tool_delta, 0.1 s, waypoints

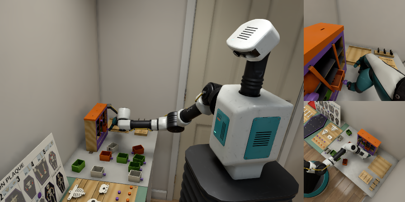R -226 738 1284, -52 85 11, 20 0 98, 34, tips 15 13 124, 15 80 125, 6 44 74, -10 40 66, -21 39 60. Base. Camera 831, 2 39 92, 100 -5 0

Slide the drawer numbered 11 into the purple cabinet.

R521499514500500500501t499500500i501501500m500500500r500500498l500501500 B500500500
